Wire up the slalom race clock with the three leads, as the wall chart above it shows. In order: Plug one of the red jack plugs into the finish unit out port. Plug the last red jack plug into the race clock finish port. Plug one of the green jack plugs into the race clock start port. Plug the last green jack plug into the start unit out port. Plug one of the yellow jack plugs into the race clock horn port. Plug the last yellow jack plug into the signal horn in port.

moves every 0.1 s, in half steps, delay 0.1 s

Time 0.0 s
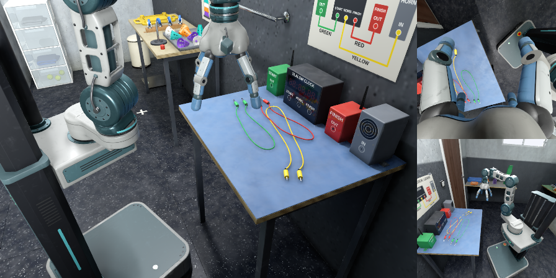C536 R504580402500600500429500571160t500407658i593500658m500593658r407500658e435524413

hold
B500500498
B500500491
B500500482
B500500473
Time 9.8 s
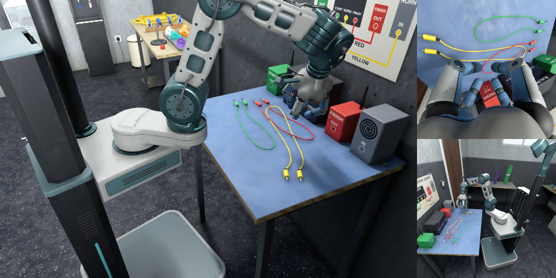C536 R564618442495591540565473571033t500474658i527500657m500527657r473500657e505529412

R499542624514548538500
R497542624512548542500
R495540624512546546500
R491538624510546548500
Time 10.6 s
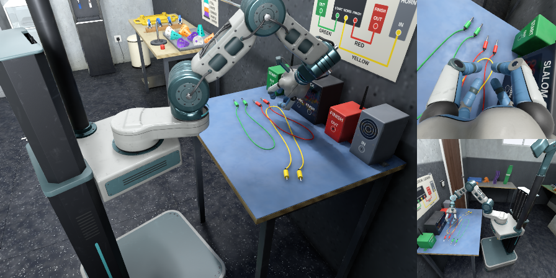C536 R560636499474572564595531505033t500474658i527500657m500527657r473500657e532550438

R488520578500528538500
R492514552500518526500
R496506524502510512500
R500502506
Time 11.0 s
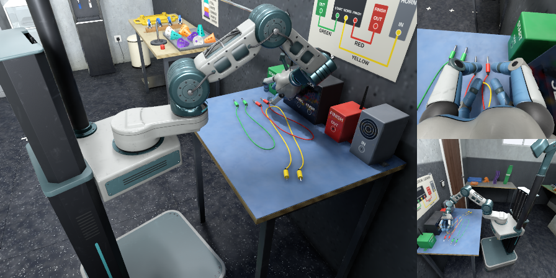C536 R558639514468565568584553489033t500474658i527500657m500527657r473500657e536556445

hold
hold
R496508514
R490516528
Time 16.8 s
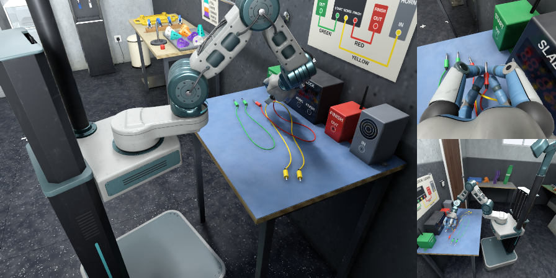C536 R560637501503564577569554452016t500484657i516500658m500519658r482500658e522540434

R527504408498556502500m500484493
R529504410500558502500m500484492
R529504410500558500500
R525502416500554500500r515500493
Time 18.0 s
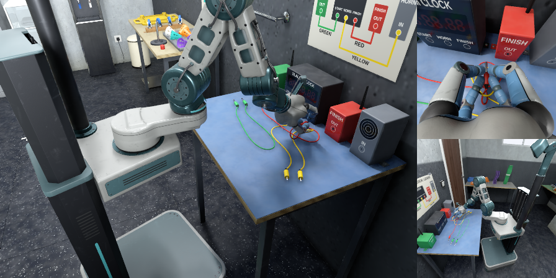C536 R577639453567564538495555417016t500484657i516500658m500518658r482500658e508533427

R538518482498520500500r517500492e510518524
R532520504500508500500r517500491e518520518
R520514508m500480489
Rr517500491
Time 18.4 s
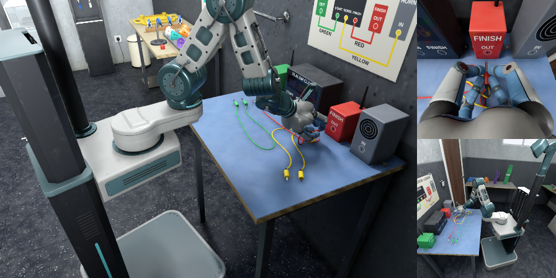C536 R583642449571564529484555418016t500484657i516500658m500518658r482500658e510536430

hold
hold
Rm500479489r518500491
hold
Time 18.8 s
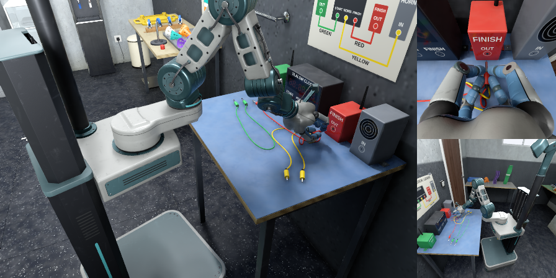C536 R584643450571564529484555418015t500484657i516500658m500518658r482500658e510537431

Rm500479488
R502500500r518500490
R512500502
R522500506m500478488
R526500510r519500490
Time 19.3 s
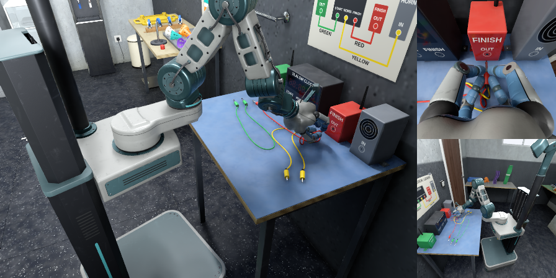C536 R585643450571564529484555418015t500484657i516500658m500518658r482500658e511537431

R524500510
R520498506m500478487
R514498504
R512500504m500477487
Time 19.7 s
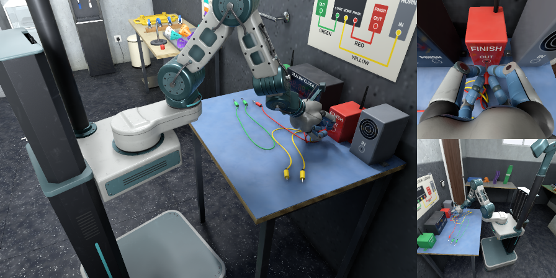C536 R591642451571564529484555418015t500484657i516500658m500518658r482500658e513538433

R512500506
R512500506r520500489
R512500504
R512498504
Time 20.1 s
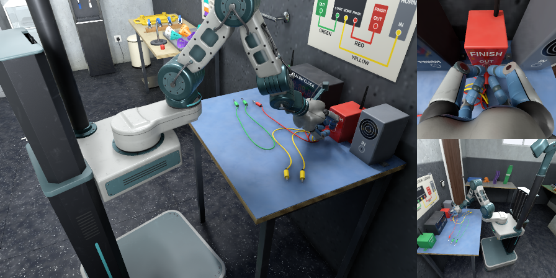C536 R593643452571564529484554418015t500484657i516500658m500518658r482500658e514539434

R514498506500502498500m500476486
R512500506
hold
hold
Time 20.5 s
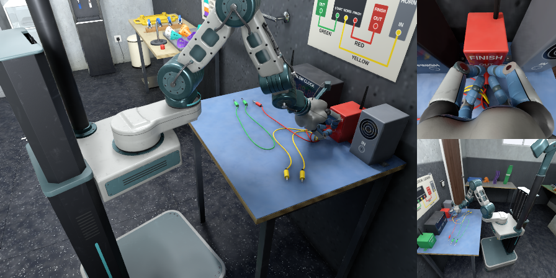C536 R594643453571564528483554418015t500484657i516500658m500518658r482500658e514539435

Rm500498497r499500498
Rm500506499r494500499
hold
Rm500506499r494500499
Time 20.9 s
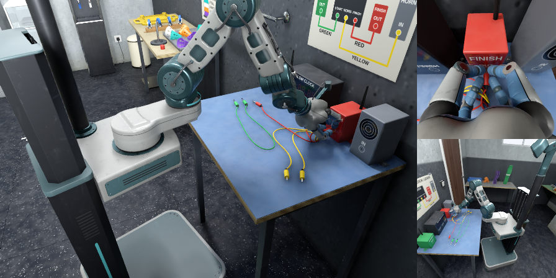C536 R595643453571564528484554418018t500484657i516500658m500521657r479500657e514539435

Rm500507501r493500500
Rm500503501r495500501
Rr498500501
Rr500500501
hold
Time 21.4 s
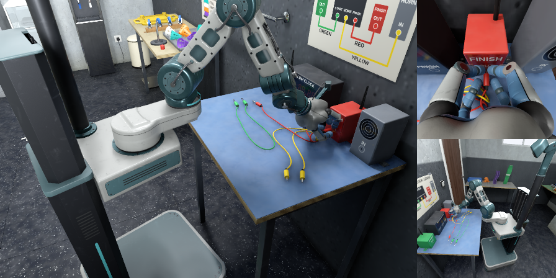C536 R595643453571564528484555418024t500484657i516500658m500526658r473500657e514539435

hold
R494500498498500506500
R486500496494500512500
R482502494494498514500
R480504492494498516500
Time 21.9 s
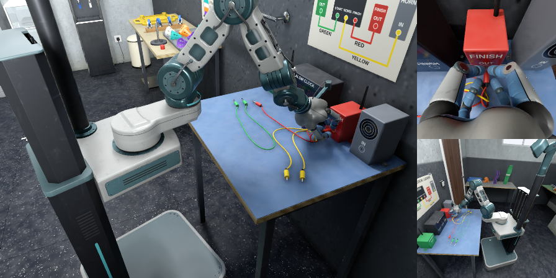C536 R592643453567569527481551416024t500484657i516500658m500526658r473500658e512537437

R482502490492500516500
R482500494492500516500
R480502496492500518500
R482504492494500518500
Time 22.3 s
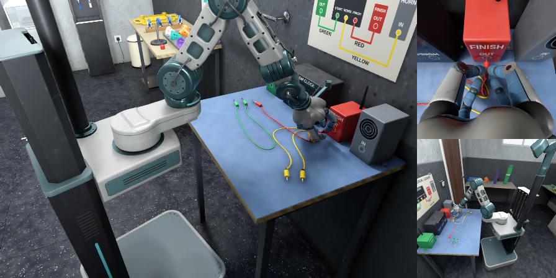C536 R589644451559577524476545414024t500484657i516500658m500526658r473500658e510535439

R488504494494500514500
R494504496496500510500
R496506498496500508500
R498508500496500508500
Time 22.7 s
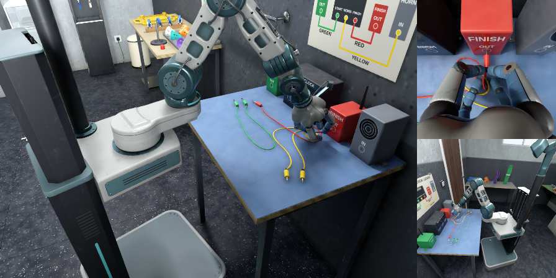C536 R586645450551583521472539412024t500484657i516500658m500526658r473500658e508534440

R500508500496500508500
R502508500498500508500
R506504502
R510502504
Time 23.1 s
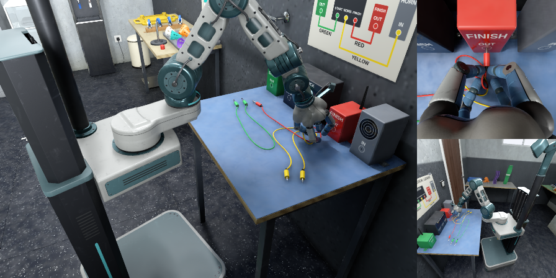C536 R586646450547586519470536412023t500484657i516500658m500526658r473500658e509535441

R512500506498500500500
R514498508i501500500
R520498510
R524498512t500499501i503500501
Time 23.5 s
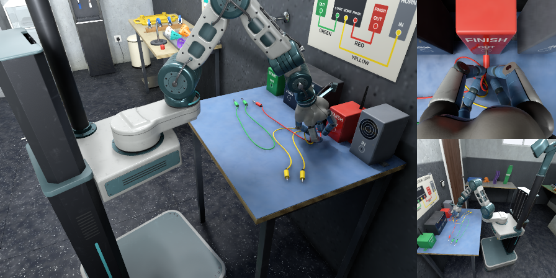C536 R587646450546587518469535412023t500484657i515500657m500526658r473500658e511536442

R528498514
R526500514i501500501
R518498510
R516498508
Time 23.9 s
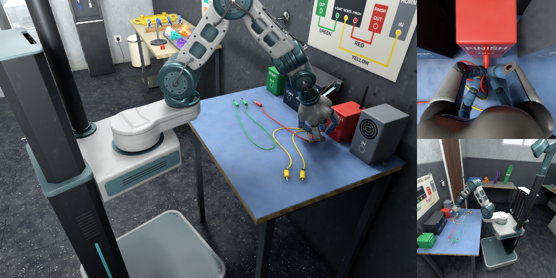C536 R590646451546587518469535412023t500485657i515500657m500526658r473500658e512537443

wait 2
R508498504
R500498502
R492496498
R484490496
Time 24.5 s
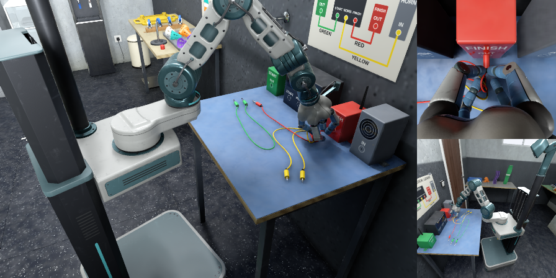C536 R590646451546587518469535411023t500484658i516500658m500526658r473500658e511536443

R474476490
R472458486
R474456488
R480466490
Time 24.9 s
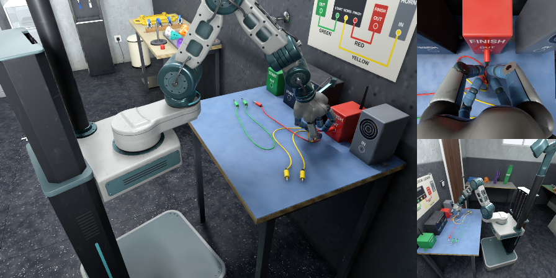C536 R585641450547586518470535411024t500483658i516500658m500526658r473500658e505533442

R488482494
hold
hold
hold
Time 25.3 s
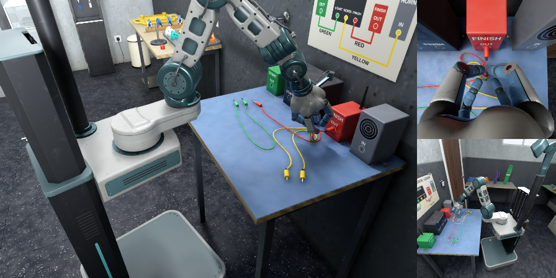C536 R582636448547587518470535411024t500483658i516500658m500526658r473500658e501530442

hold
R500498502
R496500508502496500500t500490500i510500500
R490500520504486498500
R480502534506472498500
